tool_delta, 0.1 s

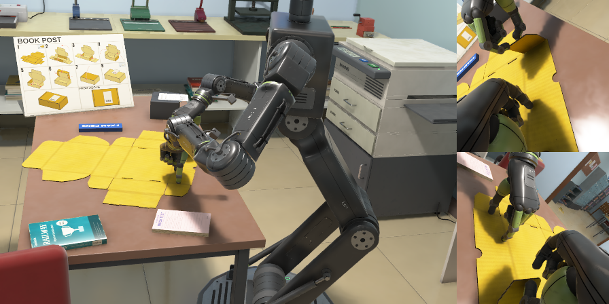R -93 702 1645, -17 97 -20, -60 -26 -76, 8, tips 18 30 106, 18 63 107, 6 43 72, -10 41 63, -22 40 57. L -98 746 1498, -2 100 2, 19 2 -98, 44, tips 14 -6 123, 14 -86 125, 6 -43 73, -10 -40 65, -21 -39 58. Base. Camera 762, 3 40 91, 100 -8 0

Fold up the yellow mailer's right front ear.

R480504471504502494509t499493501i499507501m500500502r500499502l500500501 L502503514498501500501t501499500i501497500m500500500r500500500l500500500 B500500500
